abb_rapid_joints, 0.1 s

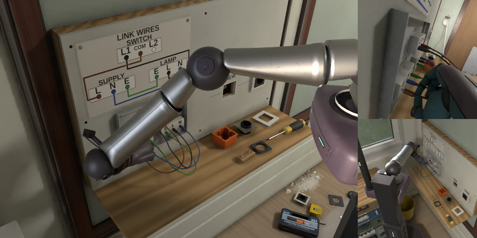R joints 3 97 33 40 97 -102 -6, 610 -93 117, 9 -53 -84, -66 -67 35, 0, tips 16 38 105, 19 52 107, 6 44 69, -10 40 61, -20 39 55. Torso joints 956. Base. Camera 381 665 802, 11 -81 -57, -99 -14 0
MoveAbsJ [2.5,97.0,33.0,40.2,97.1,-101.6,-5.9], vmax, fine, tool0;
g_MoveTo 0.0;
Set_thumb [16.1,38.3,105.0];
Set_index [19.2,51.8,107.2];
Set_middle [6.3,43.9,68.9];
Set_ring [-9.7,40.1,61.3];
Set_little [-20.4,39.0,55.1];
Set_torso [955.5];
Set_base [0.0,0.0,0.0];

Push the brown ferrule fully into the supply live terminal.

MoveAbsJ [2.5,97.8,32.7,37.0,96.5,-101.2,-8.3], vmax, fine, tool0;
Set_thumb [20.1,54.3,96.1];
Set_index [23.2,36.8,97.2];
Set_middle [6.3,43.9,65.9];
Set_ring [-9.7,40.1,58.3];
Set_little [-20.4,39.0,53.1];
Set_base [0.1,-0.1,0.0];
